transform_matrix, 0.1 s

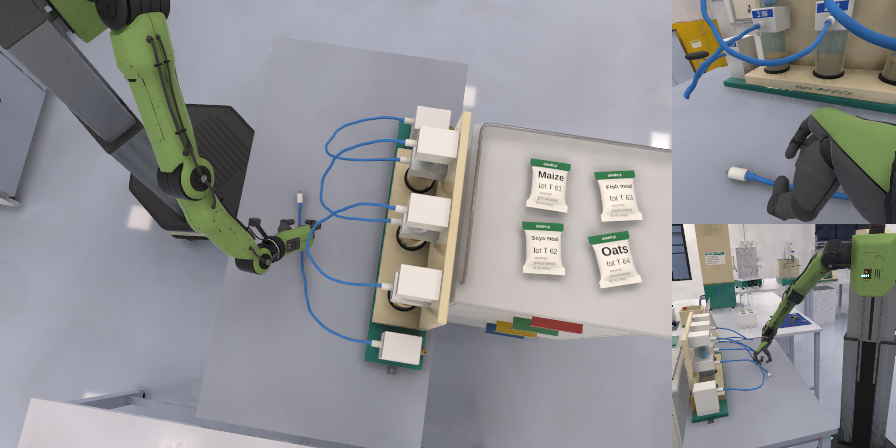R 87 -544 39, 38 47 -80, 74 -67 -4, 14, tips 17 26 106, 17 68 108, 7 43 74, -10 40 66. Base. Camera -70 -879 1533, 15 17 -97, 74 -67 -1
matrix: 0.552 0.744 0.377 0.087 0.581 -0.667 0.466 -0.544 0.598 -0.038 -0.800 0.039; gripper: 0.014; thumb: 0.017 0.026 0.106; index: 0.017 0.068 0.108; middle: 0.007 0.043 0.074; ring: -0.010 0.040 0.066
base: 0.000 0.000 0.000

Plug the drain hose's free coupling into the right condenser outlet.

matrix: 0.498 0.771 0.396 0.096 0.600 -0.637 0.484 -0.533 0.626 -0.003 -0.780 0.043; gripper: 0.015; middle: 0.007 0.044 0.074
